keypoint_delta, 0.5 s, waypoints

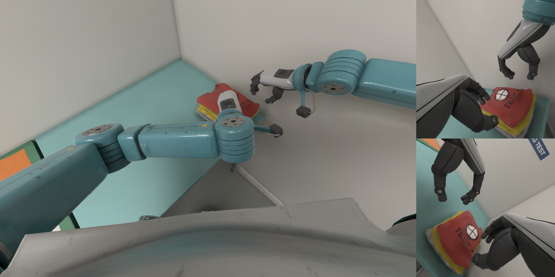R 179 385 388, -2 96 28, -76 -20 62, 36, tips 15 21 124, 21 73 125, 4 73 125. L 74 386 316, 19 90 38, 25 33 -91, 37, tips 15 -21 124, 21 -72 126, 4 -73 125. Base. Head -6 60. Camera 577, 0 87 50, 100 0 0

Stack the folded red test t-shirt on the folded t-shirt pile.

R486490498497500502504502497t500499500i500500500 L476489503502501493500499502t500500500i500499500m500500500 B500500500
